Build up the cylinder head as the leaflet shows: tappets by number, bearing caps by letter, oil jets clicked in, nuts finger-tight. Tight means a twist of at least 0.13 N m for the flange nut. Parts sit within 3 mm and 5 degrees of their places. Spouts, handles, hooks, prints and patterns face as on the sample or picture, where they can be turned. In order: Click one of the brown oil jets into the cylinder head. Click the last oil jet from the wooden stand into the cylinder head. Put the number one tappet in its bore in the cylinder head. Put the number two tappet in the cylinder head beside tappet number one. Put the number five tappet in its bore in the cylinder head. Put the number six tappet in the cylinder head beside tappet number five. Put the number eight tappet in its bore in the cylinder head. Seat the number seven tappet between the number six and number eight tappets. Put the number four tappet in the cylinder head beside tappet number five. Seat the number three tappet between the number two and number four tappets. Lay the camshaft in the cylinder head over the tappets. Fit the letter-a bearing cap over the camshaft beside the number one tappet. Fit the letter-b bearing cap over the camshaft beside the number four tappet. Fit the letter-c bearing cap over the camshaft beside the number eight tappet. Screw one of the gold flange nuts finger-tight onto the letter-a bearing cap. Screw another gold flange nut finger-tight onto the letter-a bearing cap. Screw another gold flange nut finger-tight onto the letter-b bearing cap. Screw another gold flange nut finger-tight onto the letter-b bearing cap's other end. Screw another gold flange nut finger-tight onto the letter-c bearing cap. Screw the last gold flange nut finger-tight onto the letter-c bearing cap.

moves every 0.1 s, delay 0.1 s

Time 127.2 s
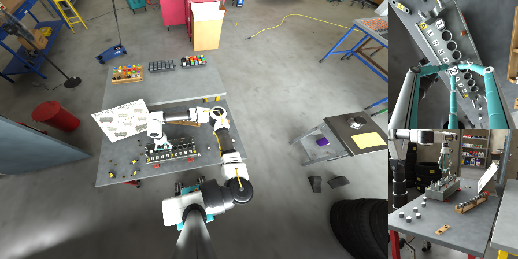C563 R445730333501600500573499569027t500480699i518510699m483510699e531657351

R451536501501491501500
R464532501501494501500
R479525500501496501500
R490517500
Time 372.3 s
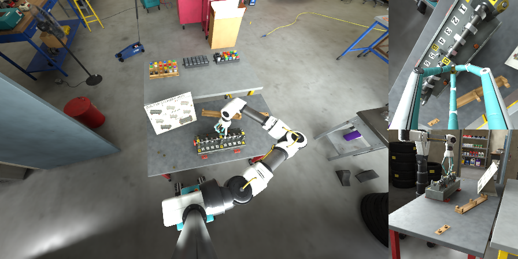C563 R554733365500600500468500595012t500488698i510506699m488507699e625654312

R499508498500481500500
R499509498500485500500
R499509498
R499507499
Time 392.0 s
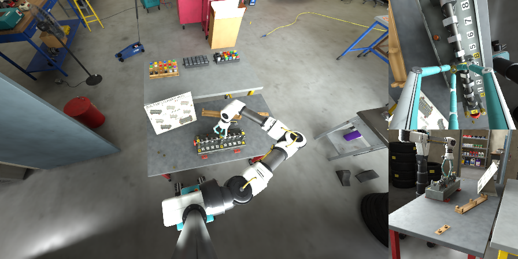C563 R554738366500600500451500413021t500484698i515509699m485509699e625655313

R500499498500423500500e501498498
R500499498500424500500t500499500
R499498499500424500500
R499499498500424500500
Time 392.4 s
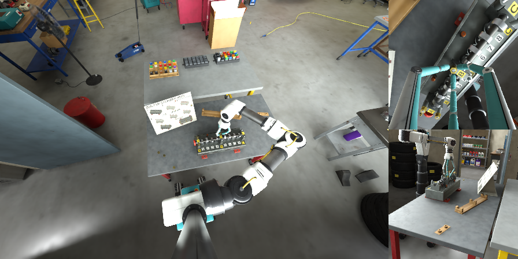C563 R554738366500600500536500407023t500482699i516509699m484509700e625656312

R499499499500424500500
R499499499500423500500e502498498
R499498499501423500500
R499498499501423500500
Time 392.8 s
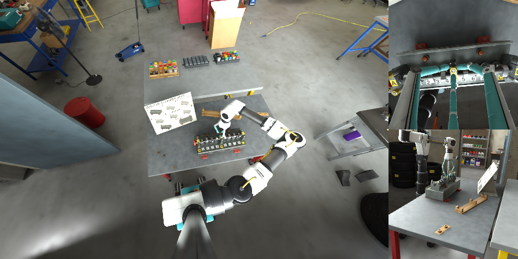C563 R554738366500600500594500467024t500481699i516509699m484509700e624656313

R499498498500424499500
R499498499500424499500
R499499499500424499500
R499499499500424500500e502497498
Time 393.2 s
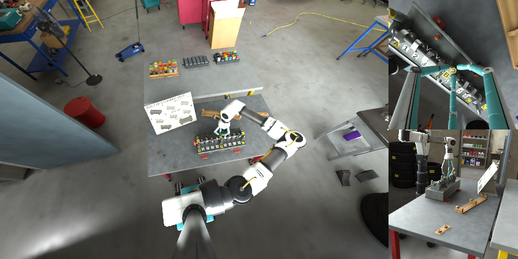C563 R554738366500600500586499551024t500481699i516509699m484509700e624656313

R499499498500424500500
R499498498500423500500
R499498498500436500500
R499498499500459500500
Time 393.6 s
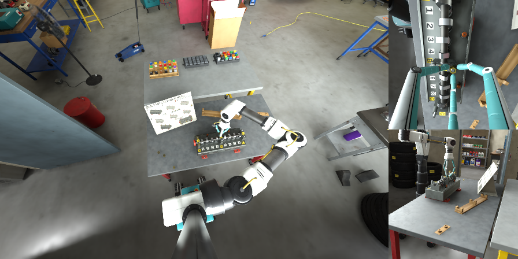C563 R554737366500600501517499599024t500481699i516509699m484509700e625654312

hold
hold
hold
hold
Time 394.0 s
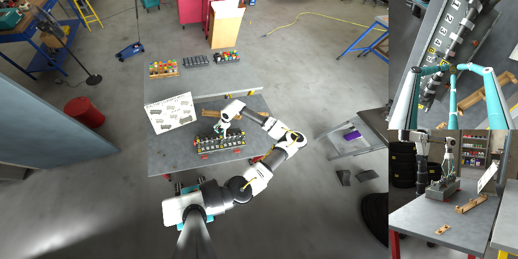C563 R554737366500600501481499598024t500481699i516509699m484509700e625655312

R499499499500499499500t500502500i498499500m503498500
Rt500504500i496498500m504497500
Rt500504500m504497500
R500499499500500500500t500504500i496498500m505497500
